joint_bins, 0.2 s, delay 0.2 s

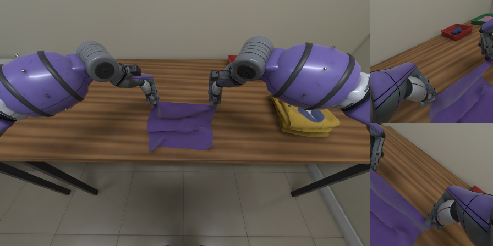R joints 100 43 -76 105 57 -71 54, 552 -99 142, -11 8 -99, 98 20 -9, 0, tips 8 55 121, 20 38 120, 1 58 130, -13 47 122. L joints 93 48 -68 104 65 -62 48, 553 108 144, -15 -28 -95, -97 21 9, 0, tips 13 -48 124, 22 -51 126, 3 -49 126, -13 -47 122. Torso joints 411. Base. Head 0 52. Camera 169 0 505, 62 0 -78, 0 -100 0

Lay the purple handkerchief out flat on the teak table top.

128 128 128 127 128 128 127 0 128 128 128 128 128 128 128 128 128 128 128 128 128 127 128 127 128 128 127 0 128 128 128 128 128 128 128 128 128 128 128 128 128 128 128 128 128 128
